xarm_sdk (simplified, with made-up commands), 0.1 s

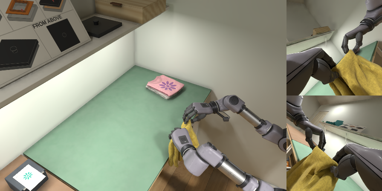R 616 -60 122, 49 46 -74, 54 51 67, 1, tips 16 42 122, 21 58 125, 5 58 125, -11 53 122, -30 54 109. L 617 57 121, 47 -47 -74, -53 52 -67, 2, tips 15 -38 124, 21 -55 126, 5 -55 126, -11 -49 122, -28 -49 109. Base. Camera 386 779 938, 40 -68 -61, -86 -51 1
right.set_servo_cartesian([616.3, -59.7, 122.0, 138.0, 0.1, 133.5])
right.set_gripper_position(8)
right.move_thumb(15.9, 42.5, 121.8)
right.move_index(21.4, 58.5, 125.3)
right.move_middle(5.0, 58.2, 124.6)
right.move_ring(-11.3, 52.9, 121.8)
right.move_little(-29.5, 54.0, 109.5)
left.set_servo_cartesian([616.8, 56.6, 120.8, -138.0, -0.1, -134.8])
left.set_gripper_position(18)
left.move_thumb(15.3, -38.0, 123.9)
left.move_index(21.1, -55.3, 126.1)
left.move_middle(5.0, -54.9, 125.6)
left.move_ring(-10.9, -49.0, 122.1)
left.move_little(-28.5, -49.0, 109.3)
base.move(0.0, 0.0, 0.0)

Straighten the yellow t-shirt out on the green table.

right.set_servo_cartesian([616.5, -59.8, 122.2, 137.9, 0.1, 133.4])
right.set_gripper_position(0)
right.move_thumb(18.7, 63.7, 111.5)
right.move_index(20.5, 41.7, 118.4)
right.move_middle(5.0, 51.2, 121.5)
right.move_ring(-11.4, 53.0, 121.6)
right.move_little(-30.1, 54.8, 109.5)
left.set_servo_cartesian([617.0, 56.7, 121.0, -138.0, -0.1, -134.8])
left.set_gripper_position(0)
left.move_thumb(18.3, -66.8, 110.7)
left.move_index(20.3, -38.6, 118.5)
left.move_middle(5.0, -45.8, 121.5)
left.move_ring(-11.0, -48.3, 121.9)
left.move_little(-28.7, -48.9, 109.4)
base.move(13.8, 0.0, 0.0)
